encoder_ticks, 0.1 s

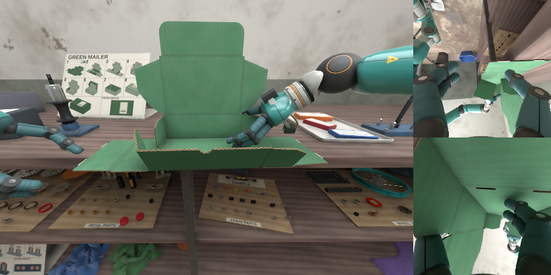R joints 64 58 -54 95 -79 41 36, 551 -78 36, 25 74 -62, -96 14 -22, 78, tips 0 -48 145, 12 47 146, -12 47 147. L joints 38 94 -44 111 -47 45 5, 405 281 30, 14 -69 -71, 99 9 11, 84, tips 0 51 145, 12 -50 147, -12 -50 147. Torso joints 455. Base. Head 0 25. Camera 197 0 183, 91 0 -42, 0 -100 0
2774,2705,1439,3131,1147,2516,2458,78,0,-48,145,12,47,146,-12,47,147,2486,3116,1543,3307,1518,2563,2107,84,0,51,145,12,-50,147,-12,-50,147,455,0,0,2048,2048,2333

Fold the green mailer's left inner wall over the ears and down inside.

2770,2702,1429,3133,1125,2503,2461,79,0,-47,146,12,52,147,-12,46,147,2339,3183,1591,3341,1660,2483,1914,86,0,52,145,12,-51,147,-12,-51,147,455,0,0,2048,2048,2333
